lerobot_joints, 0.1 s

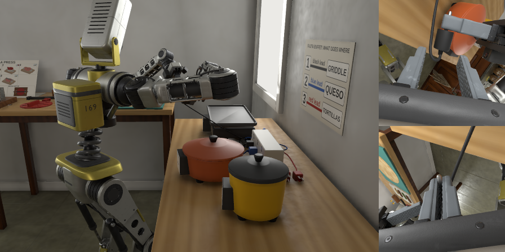R joints 115 71 -107 124 -62 51 -99, 392 -147 207, 21 65 -73, -49 -58 -65, 5. L joints 72 12 -49 95 99 -88 61, 378 -87 250, -25 -68 -69, -21 -66 73, 44. Torso joints 411. Base. Camera -614 -1066 504, 70 65 -29, 68 -73 -1
{"right_j1.pos": 115.3, "right_j2.pos": 71.1, "right_j3.pos": -106.7, "right_j4.pos": 124.4, "right_j5.pos": -62.4, "right_j6.pos": 51.4, "right_j7.pos": -98.6, "right_grip.pos": 4, "left_j1.pos": 71.8, "left_j2.pos": 11.7, "left_j3.pos": -48.7, "left_j4.pos": 95.1, "left_j5.pos": 99.2, "left_j6.pos": -88.3, "left_j7.pos": 61.4, "left_grip.pos": 40, "t1.pos": 410.7, "forward.pos": 0.0, "left.pos": 0.0, "turn_left.pos": 0.0}

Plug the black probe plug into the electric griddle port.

{"right_j1.pos": 115.3, "right_j2.pos": 71.1, "right_j3.pos": -106.7, "right_j4.pos": 124.4, "right_j5.pos": -62.3, "right_j6.pos": 51.4, "right_j7.pos": -98.6, "right_grip.pos": 0, "left_j1.pos": 70.6, "left_j2.pos": 10.6, "left_j3.pos": -50.2, "left_j4.pos": 95.8, "left_j5.pos": 97.4, "left_j6.pos": -86.7, "left_j7.pos": 61.9, "left_grip.pos": 40, "t1.pos": 410.6, "forward.pos": 0.0, "left.pos": -0.1, "turn_left.pos": 0.0}
